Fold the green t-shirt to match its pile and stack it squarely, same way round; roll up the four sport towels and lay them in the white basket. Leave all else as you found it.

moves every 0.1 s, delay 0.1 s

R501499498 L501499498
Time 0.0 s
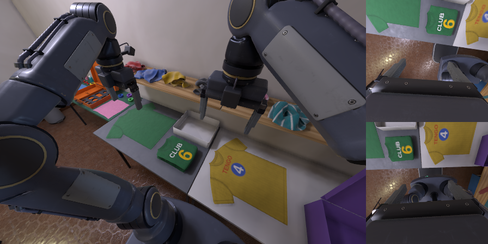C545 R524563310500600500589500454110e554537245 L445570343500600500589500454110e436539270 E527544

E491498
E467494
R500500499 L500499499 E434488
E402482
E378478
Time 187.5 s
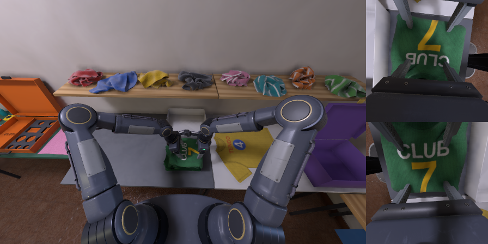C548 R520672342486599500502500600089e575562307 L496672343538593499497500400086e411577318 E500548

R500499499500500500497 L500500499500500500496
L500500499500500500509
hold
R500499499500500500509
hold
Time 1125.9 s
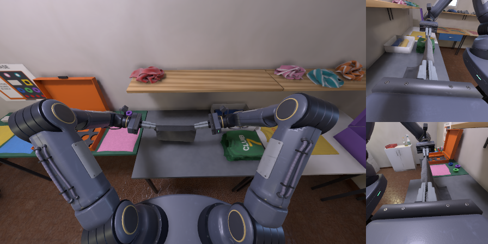C548 R513629358403524501501500600004e573558304 L459629358597523500500500400004e409561303 E500548

R500456505500500509500e500492491 L499456504500500490500
R500455504500500509500e501493490 L499454504501500491500
R501456503500500509500e502494490 L499456504501500491500
R501464501500500508500 L499465502500500492500
R501475501500500506500 L499475501500500494500
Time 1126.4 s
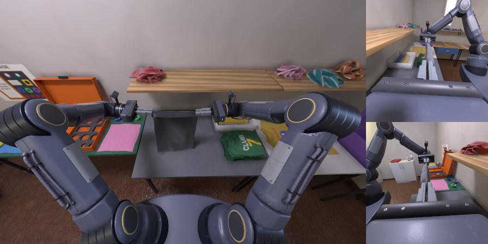C548 R512604360400507501501500600004e573552297 L459604361600506500500500400004e410556297 E500548

R501487500 L499486500
hold
hold
hold
hold
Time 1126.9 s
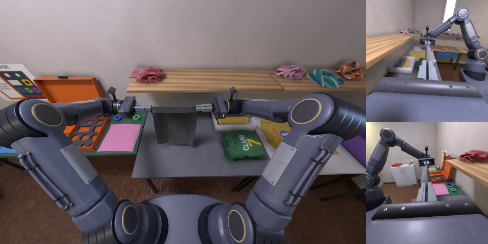C548 R512601361400505501501500600004e574552296 L459600361600503500500500400004e410555296 E500548

hold
hold
hold
hold
hold
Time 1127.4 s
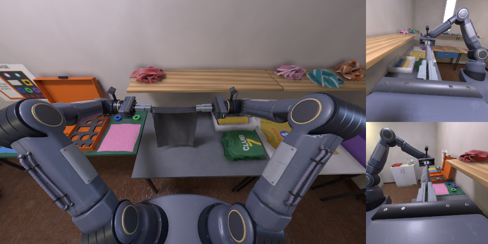C548 R512601361400505501501500600004e574552296 L459600361600503500500500400004e409555296 E500548

hold
hold
hold
hold
hold
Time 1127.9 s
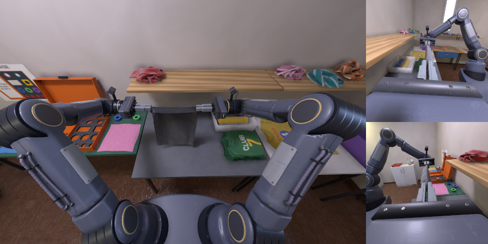C548 R512601361400505501501500600004e574552296 L459600361600503500500500400004e409555296 E500548

hold
hold
hold
hold
hold
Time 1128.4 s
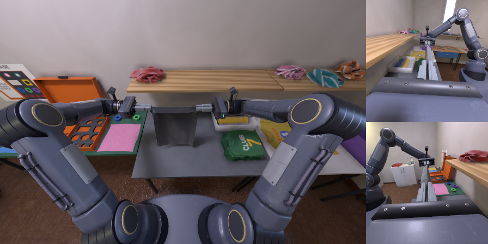C548 R512601361400505501501500600004e574552296 L459600361600503500500500400004e409555296 E500548

hold
hold
hold
hold
hold
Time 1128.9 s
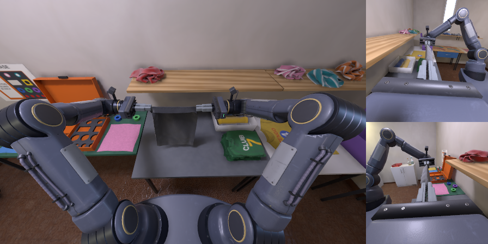C548 R512601361400505501501500600004e574552296 L459600361600503500500500400004e409555296 E500548

hold
hold
hold
hold
hold
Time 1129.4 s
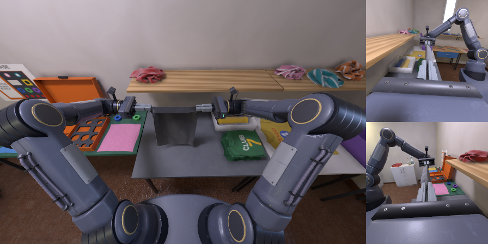C548 R512601361400505501501500600004e574552296 L459600361600503500500500400004e409555296 E500548

hold
hold
hold
hold
hold
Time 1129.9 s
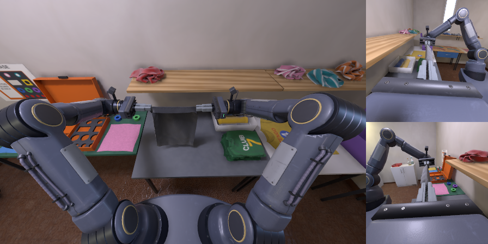C548 R512601361400505501501500600004e574552296 L459600361600503500500500400004e409555296 E500548

hold
hold
hold
hold
hold
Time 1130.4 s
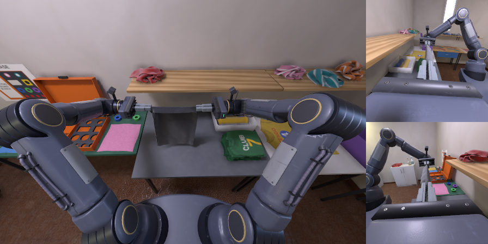C548 R512601361400505501501500600004e574552296 L459600361600503500500500400004e409555296 E500548

hold
hold
hold
hold
hold
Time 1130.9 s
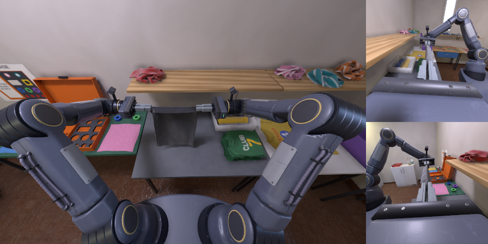C548 R512601361400505501501500600004e574552296 L459600361600503500500500400004e409555296 E500548

hold
hold
hold
R501500499 L500501499499500500500
R501500499494500500500 L500501500493500500500
R501500500486500500500 L500501500486500500500
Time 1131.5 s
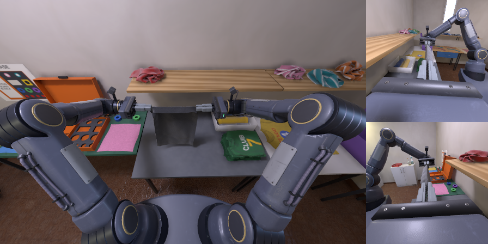C548 R512601361400505501501504600004e574552296 L459600361600503500500496400004e410555296 E500548

R502499500478501500500 L500500500478499500500
R503499500472501500500 L500500501472499500500
R503499500470501501500 L500500501470499500500
R502500501468501501500 L499501501468499500500
R502499501468501500500 L499501500468499500500
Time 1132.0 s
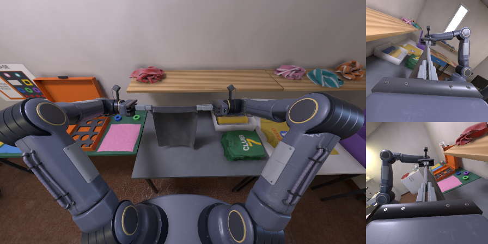C548 R513601362400504500502552586004e573552298 L459601362600503500502448415004e411556297 E500548

R502499500469501500500 L500500499469499500500
R501500499469501500500e495500503 L500500499468499500500
R501500499468501500500 L499501499468499500500
R501500500468501500500 L499501499468499500500
R501501500468502500500 L500500499468499500500e506500505
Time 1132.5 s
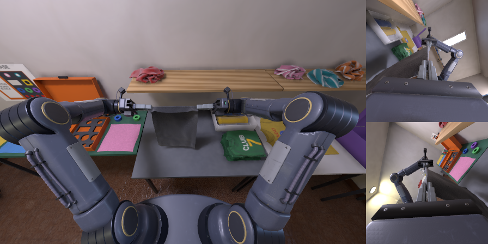C548 R513601362400504500503588547004e572552298 L459601362600504500503412453004e412555298 E500548

R501501499468502500500 L500500499468499500500
R501501499468501500500 L500501499468499500500
R501501499469501500500 L499501499469499500500
R501500499468501500500 L499501499468499500500
R501500498468501500500 L500500498468499500500
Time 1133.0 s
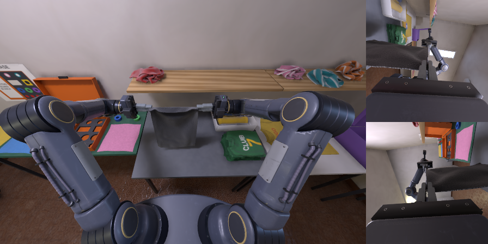C548 R513602362400503500503599484004e570553299 L459602362600504499504401517004e414555299 E500548

R501501498468501500500e495500502 L500500498468499500500
R501501498468501500500 L499500498468499500500
R501500499469501500500 L499501499469498500500
R501500498469501499500 L500500499469498500500
R501500498469501499500 L500500498469499500500
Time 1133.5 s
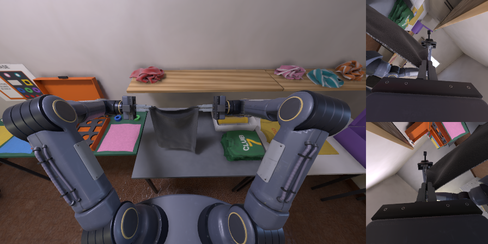C548 R513602362400503500502577436004e569552300 L459603362600504500503424565004e415555300 E500548

R501500498468501500500 L499500497468499500500e505500504
R501500498468502500500 L499500498468499500500
R501500497468502500500 L500499498468499500500
R501499497469501500500 L500499497469499500500
R501500498469501500500 L499500497469499500500
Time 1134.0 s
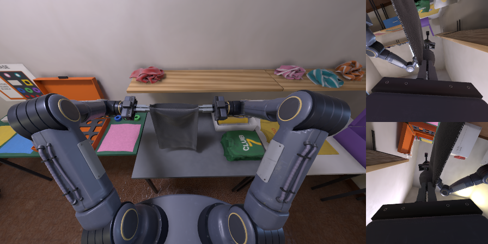C548 R513603361400503501500527404004e568552299 L459603362600504499502474596004e417555301 E500548

R501501498469501500500e494500502 L499500498469498500500
R500501497468501500500 L500501498468498500500
R500502497468501499500 L500503497468499500500
R501503498469501499500 L499504497469499500500
R501504498468501500500 L499503498468499500500
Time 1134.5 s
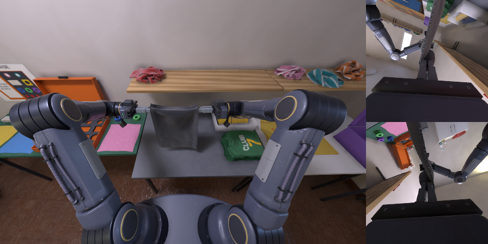C548 R513604361400504500498464407004e566552300 L459604361600504500499537593004e418555301 E500548

R501503498468501500500 L500503498468499500500e505502505
R501503498468501500500 L500503498468499500500
R501502498468501500500 L500502498468499500500
R501502498468501500500 L499502498468499500500
R501502498468501500500 L500502498468499500500
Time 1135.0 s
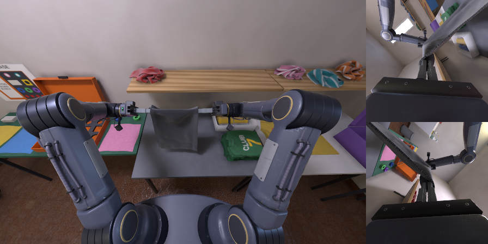C548 R513606360400503500497421439004e565552301 L459606360600504499498580560004e420555302 E500548

R501502498469501499500e495501503 L500502498469498500500e496502501
R501502498469501499500 L499502498469498500500
R500502499469502500500 L499502499469499500500
R501502499468502500500 L500502499468499500500
R501502499467501500500 L500502499468499500500
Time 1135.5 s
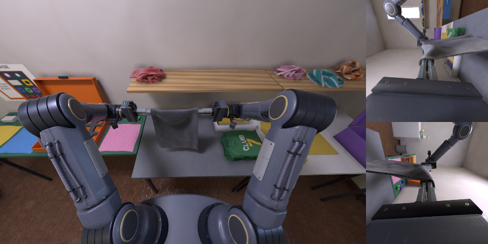C548 R513607360400503501497400499004e564552302 L459608360600504499496600500004e420555303 E500548

R501502499468501500500 L499502499468499500500
R501502499470501500500 L499502499469499500500
R501502499475501500500e495502504 L500501499475499500500
R501501499482500500500 L500501499482499500500
R501500499490500500500 L500500499490500500500
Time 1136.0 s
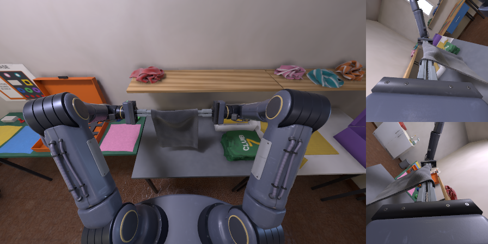C548 R513609360400503500497412547004e562553303 L459609360600503500497588452004e421556304 E500548

R501499499
hold
hold
hold
hold
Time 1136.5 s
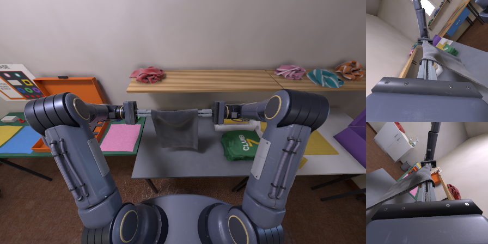C548 R513609360400503500497413550004e562553303 L459609360600503499497586450004e421556304 E500548

hold
hold
hold
hold
hold
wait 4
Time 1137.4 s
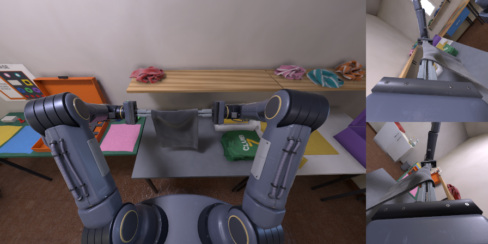C548 R513609360400503500497413550004e562553303 L459609360600503499497587450004e421556304 E500548

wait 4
R500504503500500499500 L499504503
R500510508 L499510508500500501500
R500516515500500498500 L499515515500500502500
R501518519 L499517519500499503500
R500517522500501498500 L498517521
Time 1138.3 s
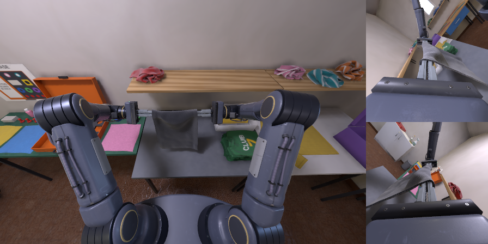C548 R513613364400505500496413550004e561556307 L459613364600505499495587450004e421559308 E500548

R500515523500501498500 L498515523500499502500
R500513524500500497500 L498513525500500503500
R500511525500500497500 L499512525500500503500
R500508520 L499509520e508518516
R501505515500501499500 L499505515500499501500e522515518
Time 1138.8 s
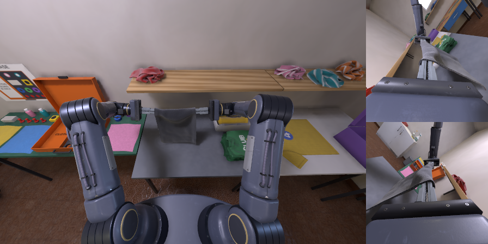C548 R513621377400509500492413549004e560566317 L458621377600510499491586450004e422570317 E500548

R501501507 L500501507e521509513
Le509504505
R501499498
R501499499
hold
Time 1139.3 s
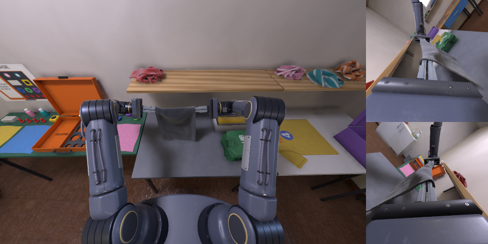C548 R513623381401510501492413549004e559569319 L458623381599510500491586450004e428573322 E500548

hold
hold
hold
hold
hold
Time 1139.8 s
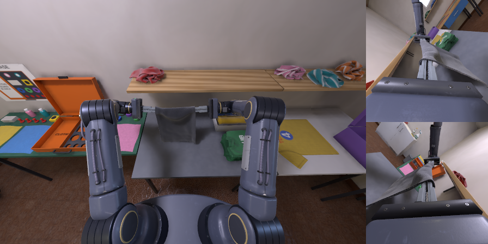C548 R513623381401510501492413549004e559569319 L458623381599510500491586450004e428574322 E500548

hold
hold
hold
hold
hold
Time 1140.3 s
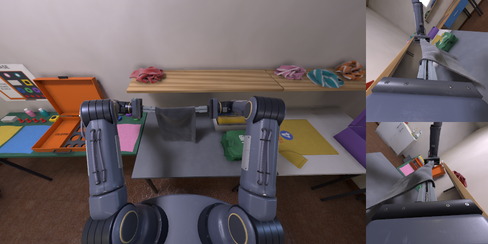C548 R513623381401510501492413549004e559569319 L458623381599510500491586450004e428573322 E500548

hold
hold
hold
hold
hold
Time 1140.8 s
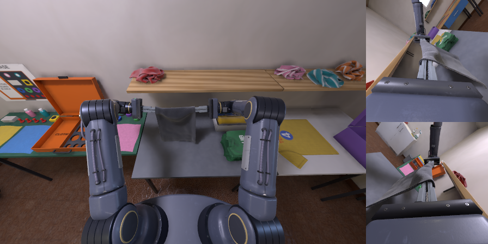C548 R513623381401510501492413549004e559569319 L458623381599510500491586450004e428573322 E500548

hold
hold
hold
hold
hold
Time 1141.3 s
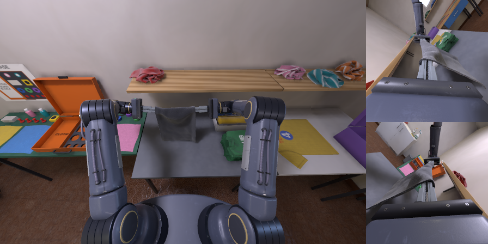C548 R513623381401510501492413549004e559569319 L458623381599510500491586450004e428573322 E500548

hold
hold
hold
hold
hold
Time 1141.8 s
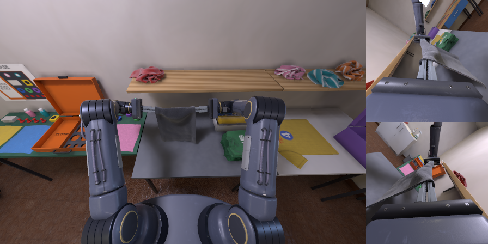C548 R513623381401510501492413549004e559569319 L458623381599510500491586450004e428573322 E500548

hold
hold
hold
hold
hold
R502510467496500498500e498486489 L500510467496500502500e494483487
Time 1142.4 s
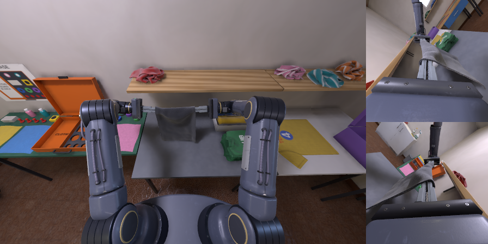C548 R513623381401510501492413549004e559569319 L458623381599510500491586450004e428573322 E500548

R504523436491500496500e499475479 L502523436492500504500e494471477
R504539427488501495500e500485487 L502540427488499505500
R504558436485501494500 L502558436485499506500
R503569447483502493500 L502568447483498507500
R502568455482503491500 L501568455482497509500
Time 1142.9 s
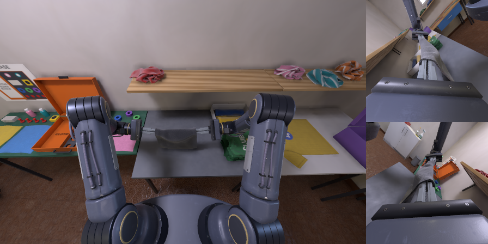C548 R514643352402518501487426566004e559563315 L459643352599517500487574434004e427567317 E500548

R502564460481504488500e491523519 L501565460481496512500e508523518
R502560463482505486500e486522517 L501560463481495514500e518523519
R502555466483505484500 L501555466483495517500e523519516
R502548469484506482500 L500548469484494518500e521513511
R502541474486507482500 L500541474486493518500e519509508
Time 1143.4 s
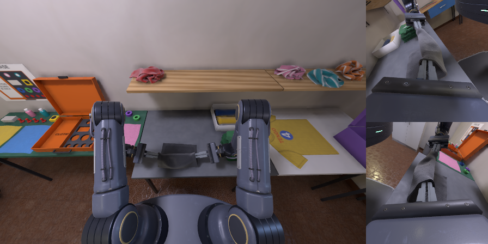C548 R514678331410543500480458589004e552576324 L460678331590543500480542412004e434579327 E500548

R502534479488507484500 L500534479487493516500e519508506
R502526485490506487500 L500526485489494513500
R501519490491505489500 L499519490492495511500
R501509496495503493500 L499510495495497507500
R502503498498502497500
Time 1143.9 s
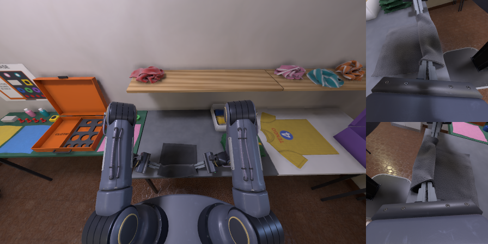C548 R514691324421561500483478596004e545578326 L460691324579561499482522404004e442582329 E500548

hold
hold
L491499500500500501512
L484498500
L480496500
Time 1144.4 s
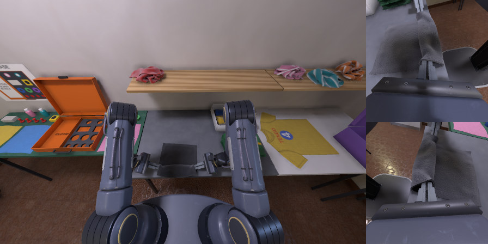C548 R514691324421561500483479596004e545578326 L459691324579561499482521404004e441582329 E500548

L477495501501500501517
L475494501
L482490500500500500515
L486488499
L489488499
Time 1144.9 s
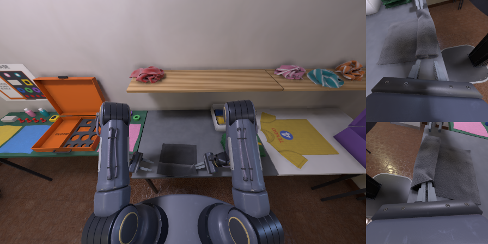C548 R515691324422562500483479596004e545578326 L448687325579562499483521404033e436581328 E500548

L494492499
hold
L500499500
hold
L500499499502501500503
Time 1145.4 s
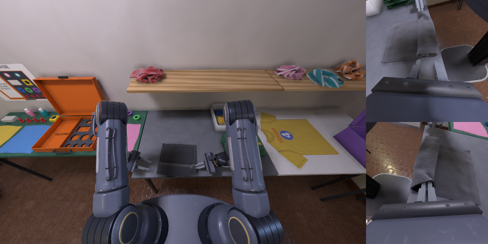C548 R515691324421562500483479596004e545578326 L446685325579562499483521404033e434578326 E500548

L500498498508507501500e502499500
L499496498517514501505
L499495498527522501500
L498494498535528500505
L498494498537531501500
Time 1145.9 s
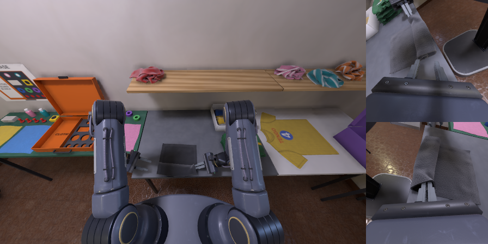C548 R515691324421562500483479596004e545578326 L445683324578563499455554429041e432575324 E500548

L498494499538531501503e492489491
L499494499539532501500e492490491
L500495498539532501503e490490491
L501496499538532500500
L501497499538532500500
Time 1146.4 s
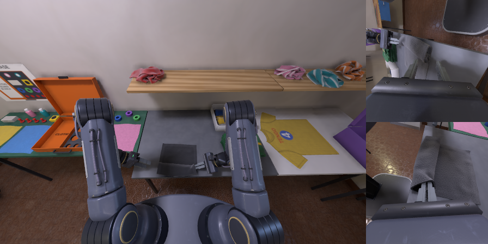C548 R515691324421562500483479596004e545578326 L445681324576565499436576504047e428570320 E500548

L501497499539532500500
L502496499538532499505
L503497499538533499500
L503498499539533500503
L503498499538532500500e490497492
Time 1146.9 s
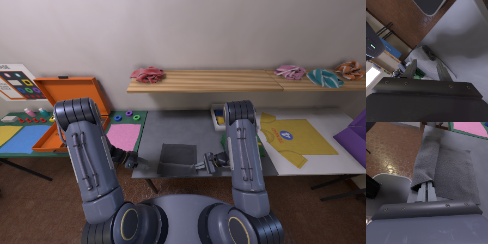C548 R515691324421562500483479596004e545578326 L446680324576565499470537588055e419566313 E500548

L503498499539532499500
L504499499539533499500
L503499499538532500504
L504499499538532500500
L504499499538532500500
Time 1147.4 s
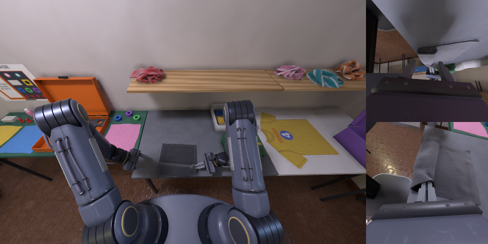C548 R515691324421562500483479596004e545578326 L448679324576565499529467590059e412565309 E500548

L504499499538532500500
L504500499538532499504e490501495
L505500499539533499500
L506499499538532500500
L505499499538532500500
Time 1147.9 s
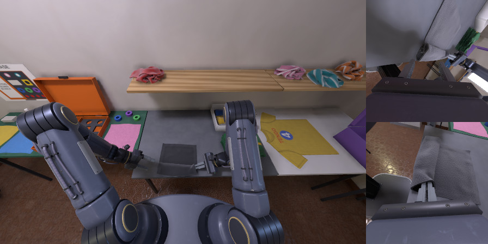C548 R515691324421562500483479596004e545578326 L450679324577564499562426526063e406565306 E500548

L506500499537532500500
L507500499538533500500
L507500498538532500503
L508501499538532501500
L509502499538532501500
